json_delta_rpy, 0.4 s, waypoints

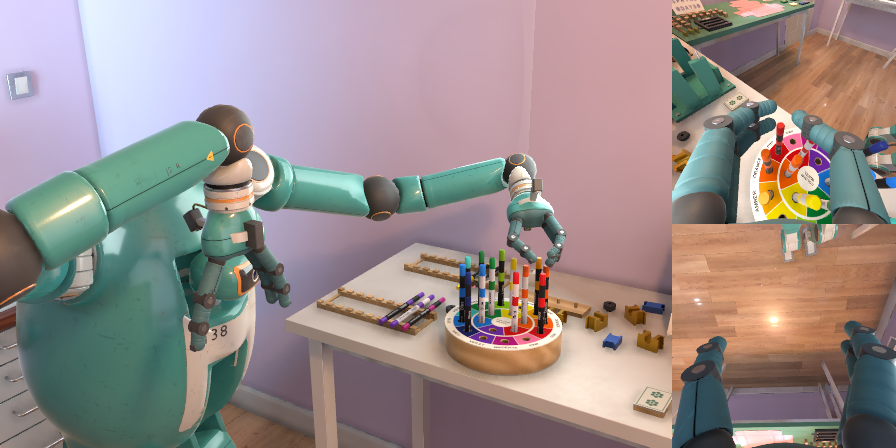R 303 -189 334, 0 0 -100, 18 98 -1, 126, tips 0 -75 146, 12 74 147, -12 74 147. L 547 443 210, 39 -80 -47, -89 -45 2, 16, tips 0 17 146, 12 -16 146, -12 -16 147. Base. Camera 829 -924 764, -44 84 -33, 89 45 -5

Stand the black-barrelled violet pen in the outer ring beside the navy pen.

{"right": {"position": {"x": -0.3, "y": 0.0, "z": 0.1}, "rotation": {"roll": -0.1, "pitch": 0.1, "yaw": 0.1}}, "left": {"position": {"x": -65.9, "y": 41.8, "z": 10.0}, "rotation": {"roll": 0.2, "pitch": 23.9, "yaw": 17.8}, "thumb": {"thumb_x": 0.0, "thumb_y": -0.4, "thumb_z": -0.1}, "index": {"index_x": 0.0, "index_y": 0.1, "index_z": 0.0}, "middle": {"middle_x": 0.0, "middle_y": -0.4, "middle_z": 0.0}}, "base": {"forward": -0.1, "left": 0.0, "turn_left": 0.0}}
